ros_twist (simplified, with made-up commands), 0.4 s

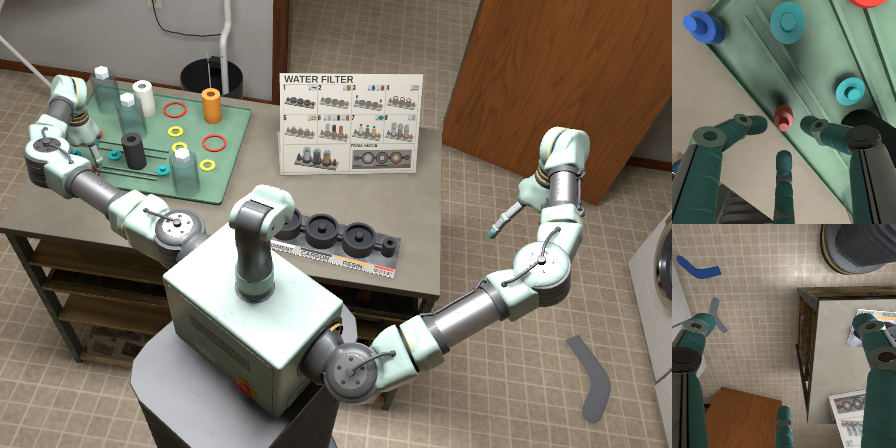R 599 -283 320, 0 0 -100, 0 100 0, 142, tips 0 -82 147, 71 41 147, -71 41 147. L 195 787 81, 0 0 -100, 90 43 0, 40, tips 0 28 147, 24 -14 147, -24 -14 147. Base. Camera -383 -388 1321, 54 33 -78, 61 -79 9

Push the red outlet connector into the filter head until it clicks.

right_twist: {linear: {x: 0.000, y: 0.000, z: 0.000}, angular: {x: 0.00, y: 0.00, z: 0.00}}
right_gripper: {position: 0.142}
right_thumb: {thumb_x: 0.000, thumb_y: 0.000, thumb_z: 0.000}
right_index: {index_x: 0.000, index_y: 0.000, index_z: 0.000}
right_middle: {middle_x: 0.000, middle_y: 0.000, middle_z: 0.000}
left_twist: {linear: {x: 0.001, y: 0.000, z: -0.050}, angular: {x: 0.00, y: 0.00, z: 0.00}}
left_gripper: {position: 0.040}
left_thumb: {thumb_x: 0.000, thumb_y: 0.000, thumb_z: 0.000}
left_index: {index_x: 0.000, index_y: 0.000, index_z: 0.000}
left_middle: {middle_x: 0.000, middle_y: 0.000, middle_z: 0.000}
cmd_vel: {linear: {x: 0.000, y: 0.000}, angular: {z: 0.000}}
